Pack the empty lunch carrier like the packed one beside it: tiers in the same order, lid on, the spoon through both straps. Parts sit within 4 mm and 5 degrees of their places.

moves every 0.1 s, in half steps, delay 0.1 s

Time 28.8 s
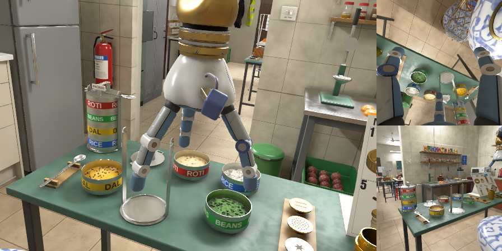C521 R505550340501600499408501539142t500418647i571541647m429541647e436472299

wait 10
B504499500
B513498500
B524496500
B532495500
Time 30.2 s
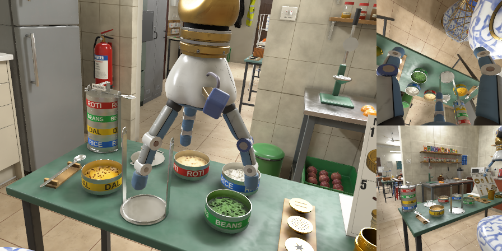C521 R507550343501600500408501539142t500418647i571541647m429541647e439472303

B535494500
B533494500
B526495500
B515498500
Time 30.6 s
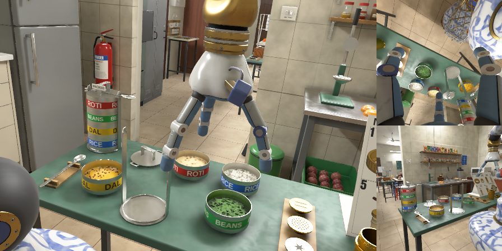C521 R514550355501600499408501539142t500418647i571541647m429541647e446472313

hold
hold
hold
hold
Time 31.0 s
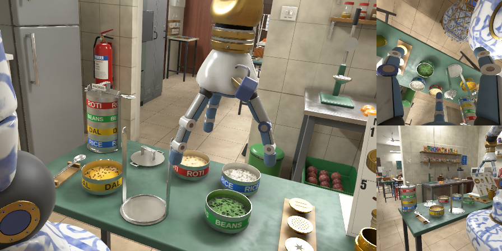C521 R516550357501600499408501539142t500418647i571541647m429541647e447472316

hold
hold
R508508520500504500500t500505500i496498500m504498500
R518520544500508500500
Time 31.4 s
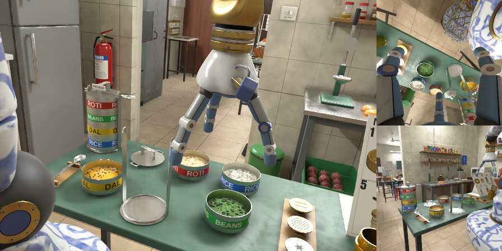C521 R516550358501600499408501539142t500418647i571541647m429541647e447472316

R527532569500510500500t500504500i496498500m504498500
R532538583500512500500t500503500i497498500m503498500
R537542591501514499500t500503500i497498500m503498500
R537542593501516499500t500503500
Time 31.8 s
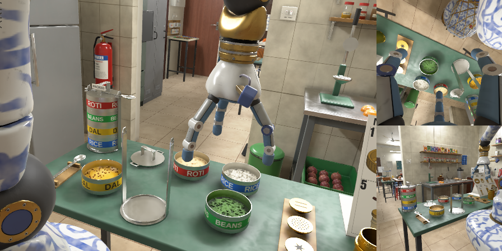C521 R522558374500600499412501547134t500425647i565538647m435538647e461472331

R538542595501516499500t500505501i492495502m508495502
R538542595501514499500t500500499i500500499m500500499
R538544595501514499500t500503501i495497501m505497501
R538544595501516499500t500510502i487492502m513492502
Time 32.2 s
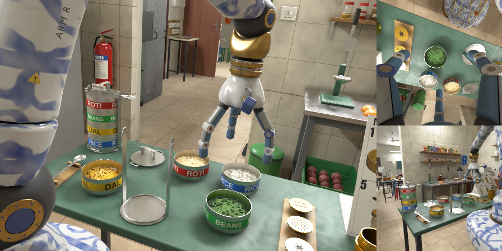C521 R530566392500600499417501556124t500428647i560535648m440535648e471477343

R537544596501516499500t500499500i503502499m497502499
R537546593503514497500i506504498m494504498
R537546593504514499500
R537548593503514500500
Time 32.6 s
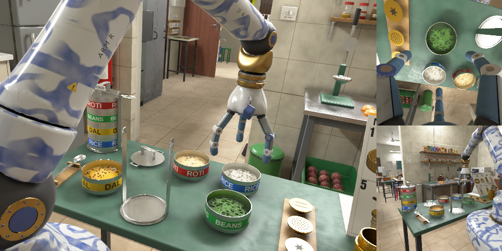C521 R538576412500600498424501565122t500429648i559534648m441534648e482487360

R538550592501514499500
R535550586503514497500
R527546567503512497500
R520538545501508499500
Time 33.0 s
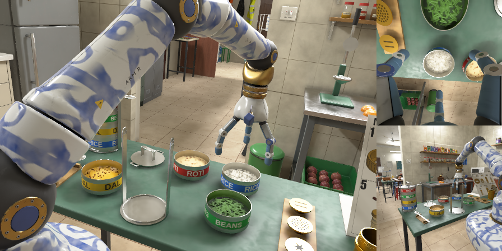C521 R546587432500600499431501572129t500427647i563536646m437536646e492505375

R511522523
hold
hold
R500498500
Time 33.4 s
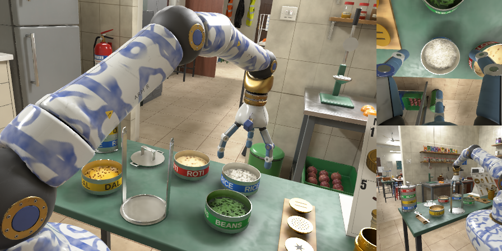C521 R548592438500600499434501575129t500427647i563536646m437536646e495513379

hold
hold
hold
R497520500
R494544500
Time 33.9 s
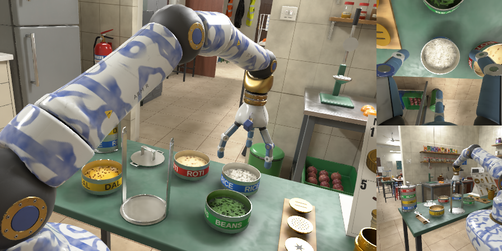C521 R548594438500600499434501575130t500427647i563537646m437536646e495513379

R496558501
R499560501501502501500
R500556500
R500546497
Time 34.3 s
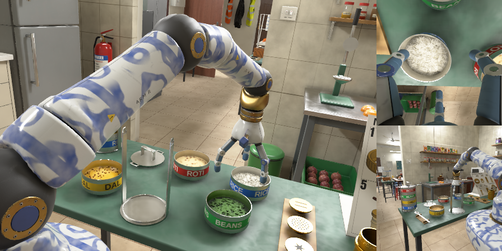C521 R548606438500600500434500575130t500427647i563537646m437536646e496517381

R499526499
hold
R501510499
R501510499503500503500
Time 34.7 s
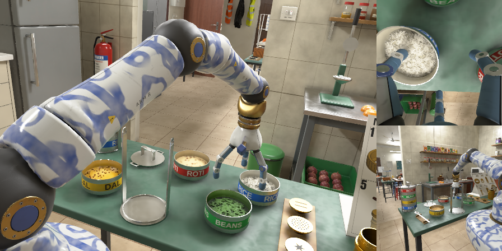C521 R548609438501600499434502575131t500424646i563537646m437536646e496518382

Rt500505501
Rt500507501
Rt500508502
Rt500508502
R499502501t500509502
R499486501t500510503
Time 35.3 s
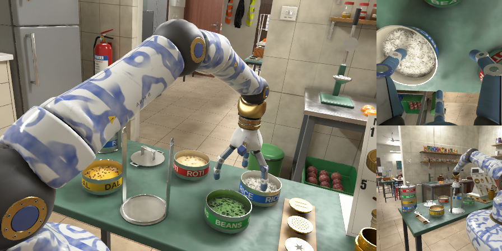C521 R548609438502600499434502575132t500423645i563537646m437536646e496518382

R499466501t500510503
R503446497t500502501
R507442493501502501500t500496499
R514458489500514500500t500495499
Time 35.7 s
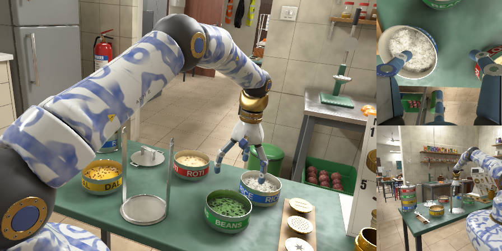C521 R548601438500600500434500575126t500432648i563537646m437536646e496514380

R520476483500528500500
R524488479500534500500
R527494476500534500500
R528496475500534500500
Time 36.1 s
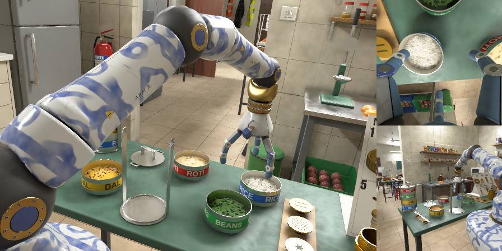C521 R552596434500600500451500587129t500428647i563537646m437536646e497513378

R528494475499536501500
R528494475499534501500
R525496477500530500500
R516498487500518500500
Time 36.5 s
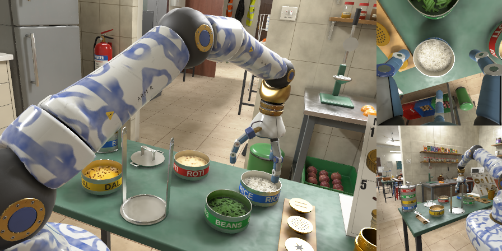C521 R558595429500600499473500596129t500428647i563537646m437536646e499513377

hold
R500500500
hold
hold
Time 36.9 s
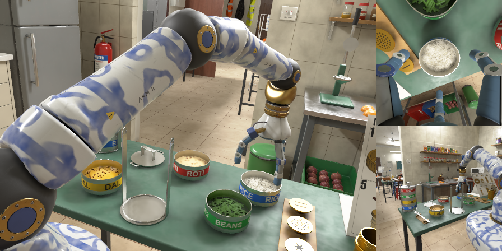C521 R560595427500600500480500598129t500428647i563537646m437536646e500514376

hold
R499514499
R499532499
R499544499
R499550499501500499500e499514513
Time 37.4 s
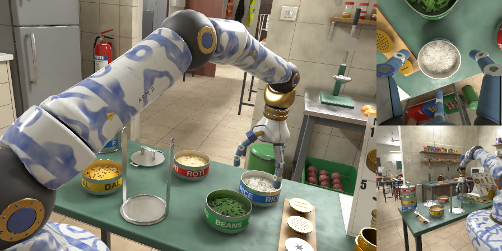C521 R560598427500600500480500598129t500428647i563537646m437536646e500514377

R499548499
R499538501
R500522500
hold
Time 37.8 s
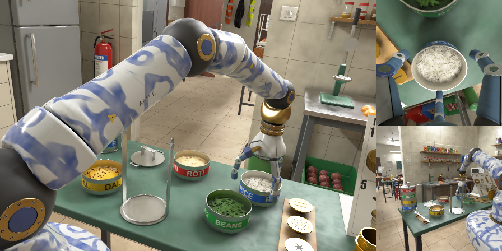C521 R559608427500600500480500598129t500428647i563537646m437536646e500518379

hold
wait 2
Rt500506499i495497500m505497500
Rt500512499i490494500m510494500
Rt500511500i489494500m511494500
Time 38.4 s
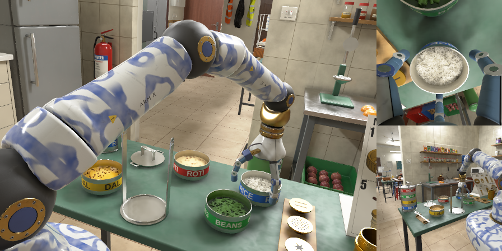C521 R559609427500600500480500598127t500429647i562536646m438536646e500518379

Rt500507500i495497500m505497500
Rt500504500i495497500m505497500
Rt500495501i495497501m505497501
Rt500501502i488493501m512493501
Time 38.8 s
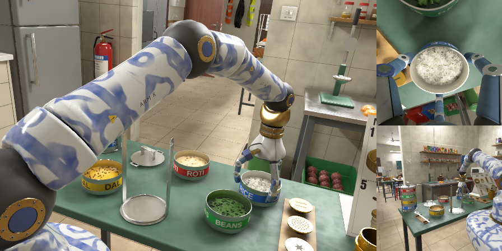C521 R559609427500600500480500598107t500439647i553531646m447531646e500518379

Rt500508501i481489500m518489500
R499488499t500511500i481490499m519490499
R496470499t500510500
R486444500500496500500
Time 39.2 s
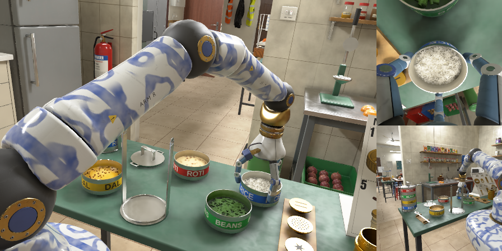C521 R559608427500600500480500598104t500437647i551528647m449528647e500517379

R472420497499490499500
R458410494499488499500
R451408493500486500500
R451410493499484501500
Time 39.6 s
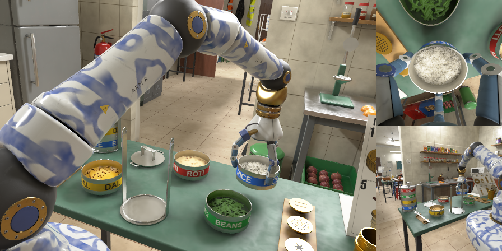C521 R552591426501600500473500596104t500437647i551528647m449528647e492503374

R452408491499484501500
R451410490499486501500
R446412486499486501500
R439420482500486500500
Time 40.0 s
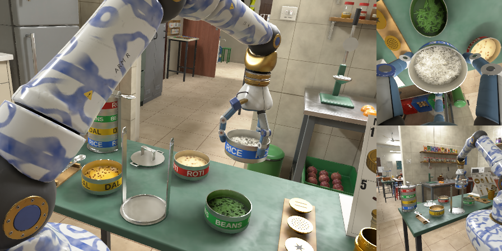C521 R541572424501600500463501593104t500437647i551528647m449528647e483492367

R429430477500486500500
R419442473499486501500
R414454470499484501500
R411462467499484501500
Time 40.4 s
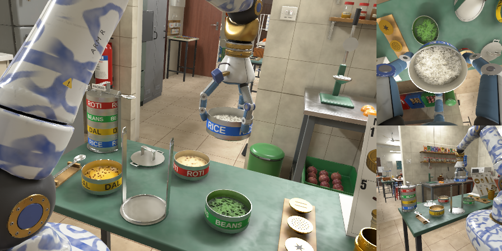C521 R528559420502600500454501589104t500437647i551528647m449528647e474484359

R407470466500486503500
R407478466499486501500
R405484464499484501500
R405488464499484501500
